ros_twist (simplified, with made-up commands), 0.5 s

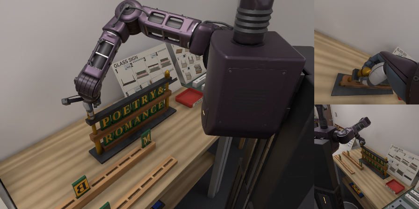R 520 -145 227, 0 1 -100, 48 -88 -1, 19, tips 13 21 105, 20 53 105, 6 52 105, -8 34 51, -17 34 46. Base. Camera 187 470 729, 10 -81 -58, -99 -12 -1

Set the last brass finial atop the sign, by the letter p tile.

twist: {linear: {x: -0.001, y: -0.001, z: -0.001}, angular: {x: 0.00, y: 0.01, z: -0.05}}
gripper: {position: 0.005}
thumb: {thumb_x: -0.004, thumb_y: -0.024, thumb_z: 0.006}
index: {index_x: 0.003, index_y: 0.015, index_z: 0.005}
middle: {middle_x: 0.002, middle_y: 0.014, middle_z: 0.004}
ring: {ring_x: 0.000, ring_y: 0.000, ring_z: 0.000}
little: {little_x: 0.000, little_y: 0.000, little_z: 0.000}
cmd_vel: {linear: {x: 0.000, y: 0.000}, angular: {z: 0.000}}
